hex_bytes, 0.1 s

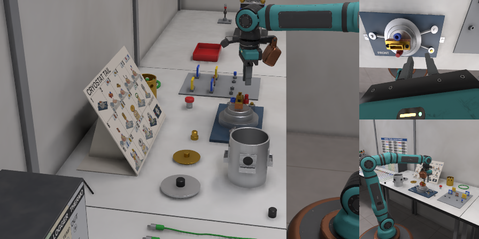R 244 682 1737, 1 100 0, -8 0 100, 30. Camera 827, 0 44 90, 100 -1 0

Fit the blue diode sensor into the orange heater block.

7E193782480580180DB18
